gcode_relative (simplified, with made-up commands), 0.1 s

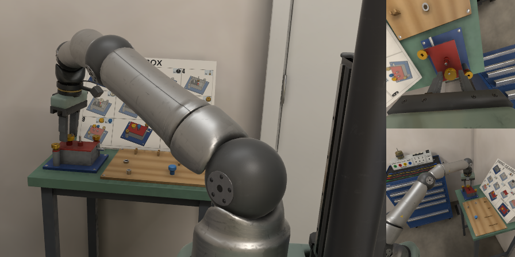R 481 -587 76, 8 -2 -100, 27 96 0, 38. Base. Camera 103 604 502, 2 -95 -31, -100 -4 4

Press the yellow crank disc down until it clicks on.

G91 G1 X0.1 Y0.2 Z6.6
